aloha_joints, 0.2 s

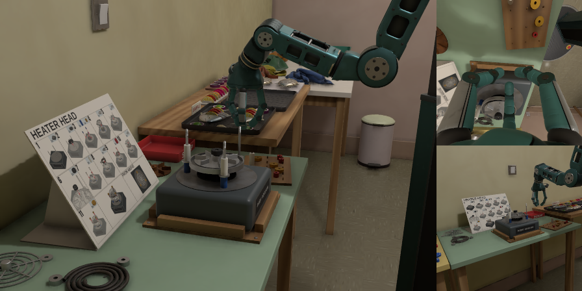R joints 47 12 99 -16 -75 -156, 351 -329 179, 0 1 -100, -32 95 1, 24, tips 0 -20 153, 18 10 153, -18 10 152. Torso joints 839. Base. Camera 1060 747 517, -48 -82 -30, -87 50 1
[0.816, 0.213, 1.731, -0.278, -1.311, -2.726, 0.16, 0.000, -0.020, 0.153, 0.018, 0.010, 0.153, -0.018, 0.010, 0.152, 0.839, 0.000, 0.000, 0.000]

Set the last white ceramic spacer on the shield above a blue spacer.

[0.924, 0.216, 1.619, -0.276, -1.193, -2.723, 0.16, 0.000, -0.020, 0.153, 0.018, 0.010, 0.153, -0.018, 0.010, 0.152, 0.839, 0.000, 0.000, 0.000]
